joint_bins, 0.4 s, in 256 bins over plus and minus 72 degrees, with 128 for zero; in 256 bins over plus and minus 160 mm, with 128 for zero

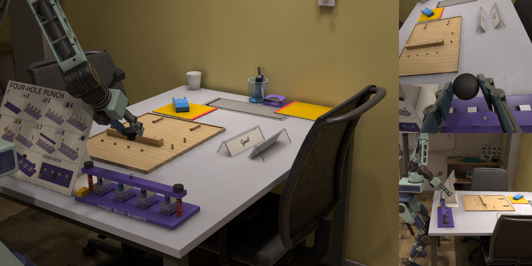R joints 40 21 -33 131 74 62 36, 352 -269 222, 70 21 -68, 29 -96 0, 50. Torso joints 339. Base. Camera -712 -1403 762, 72 60 -34, 63 -78 -2

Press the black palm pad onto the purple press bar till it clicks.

141 150 127 124 136 137 105 75 127 128 128 128
